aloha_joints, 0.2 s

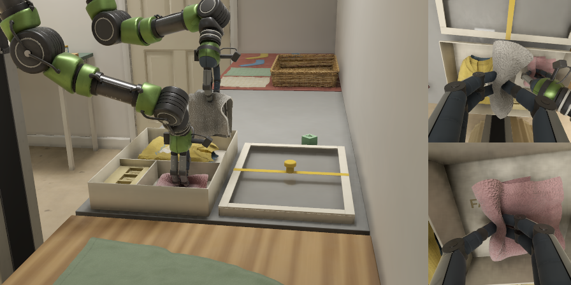R joints -8 17 55 42 -72 83, 537 -85 36, 0 0 -100, 3 -100 0, 5, tips 0 -11 142, 12 11 144, -12 11 144. L joints -11 21 83 39 -93 108, 586 55 233, -1 1 -100, 2 -100 -1, 5, tips 0 10 142, 12 -12 145, -12 -11 145. Torso joints 806. Base. Camera 908 -1271 560, -22 92 -32, 97 22 -3
[-0.189, 0.369, 1.447, 0.677, -1.631, 1.889, 0.04, 0.000, 0.010, 0.142, 0.012, -0.012, 0.145, -0.012, -0.011, 0.145, -0.141, 0.298, 0.963, 0.735, -1.263, 1.449, 0.04, 0.000, -0.011, 0.142, 0.012, 0.011, 0.144, -0.012, 0.011, 0.144, 0.806, 0.000, 0.000, 0.000]

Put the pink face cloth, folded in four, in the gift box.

[-0.189, 0.369, 1.447, 0.678, -1.631, 1.889, 0.00, 0.000, -0.007, 0.133, 0.012, 0.002, 0.139, -0.012, 0.005, 0.138, -0.154, 0.314, 0.918, 0.744, -1.232, 1.436, 0.00, 0.000, 0.005, 0.134, 0.012, -0.003, 0.138, -0.012, -0.003, 0.138, 0.806, 0.000, 0.000, 0.000]
